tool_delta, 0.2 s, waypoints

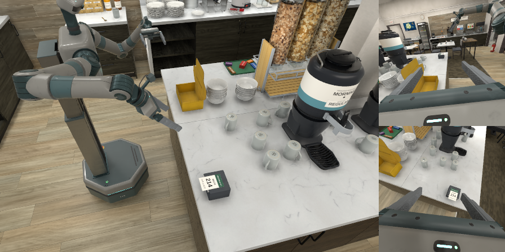R -74 651 710, 58 77 26, 42 -2 -91, 128. L -240 734 1568, 35 17 -92, -93 -3 -36, 128. Base. Camera 1110, 0 70 71, 100 0 0

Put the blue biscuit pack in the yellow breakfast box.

R500500500500500500500 L500499500500500500500 B520557494
